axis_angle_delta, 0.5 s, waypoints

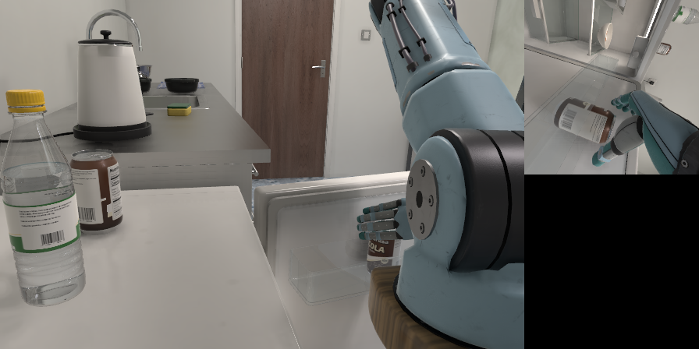R 102 -484 759, 17 -88 -44, 98 18 1, 96, tips 15 -9 124, 21 103 125, 4 104 125, -13 104 121, -27 99 105. Camera 498 219 1100, -18 -94 -28, -98 18 1

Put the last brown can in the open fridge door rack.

position: 4.7 3.3 19.3; rotation: 0.97 0.24 0.06 3.8; thumb: 0.0 0.0 0.0; index: 0.0 0.1 0.1; middle: 0.0 0.0 0.0; ring: 0.0 0.0 0.0; little: -0.1 0.3 -0.2
